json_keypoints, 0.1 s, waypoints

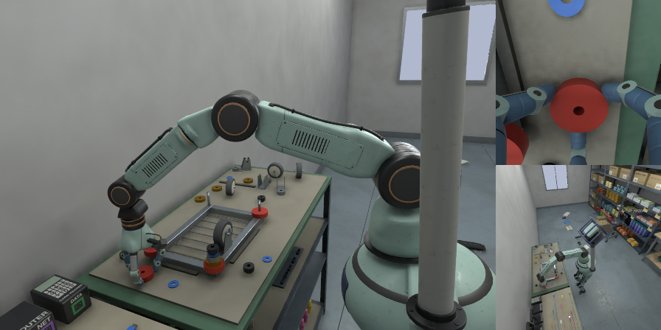R 610 157 24, 0 0 -100, 56 83 0, 51, tips 0 -33 146, 30 17 146, -29 17 146. Base. Camera 15 738 607, 38 -86 -34, -92 -39 -4
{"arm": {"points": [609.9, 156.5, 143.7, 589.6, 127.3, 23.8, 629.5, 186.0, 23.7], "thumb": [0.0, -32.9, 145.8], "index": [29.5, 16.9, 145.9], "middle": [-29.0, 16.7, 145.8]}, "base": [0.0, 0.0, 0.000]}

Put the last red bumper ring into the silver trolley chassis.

{"arm": {"points": [610.0, 154.0, 161.2, 593.7, 130.2, 41.4, 625.3, 176.8, 41.0], "thumb": [0.0, -21.8, 142.3], "index": [15.4, 8.7, 140.8], "middle": [-15.5, 8.8, 141.5]}, "base": [0.0, 0.3, 0.000]}
